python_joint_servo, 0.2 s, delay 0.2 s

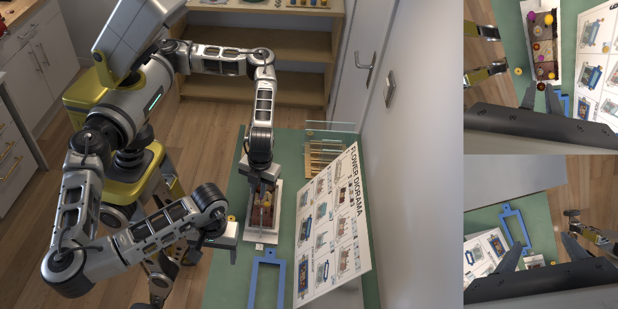R joints 79 70 -73 118 89 -98 129, 378 -300 233, 0 -1 -100, -99 -14 0, 78. L joints 90 11 -99 90 -90 81 -22, 415 -18 163, -1 0 -100, 98 -20 -1, 19. Torso joints 468. Base. Camera 581 -750 1065, -23 67 -71, 95 30 -2
right.servo_j([1.383, 1.215, -1.282, 2.052, 1.561, -1.706, 2.258])
right.gripper.move(0.078)
left.servo_j([1.570, 0.186, -1.734, 1.576, -1.562, 1.409, -0.381])
left.gripper.move(0.019)
torso.move(0.468)
base.move(0.000, 0.000, 0.000)

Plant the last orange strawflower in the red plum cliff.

right.servo_j([1.383, 1.216, -1.282, 2.052, 1.562, -1.704, 2.257])
left.servo_j([1.501, 0.116, -1.773, 1.474, -1.617, 1.352, -0.401])
left.gripper.move(0.017)
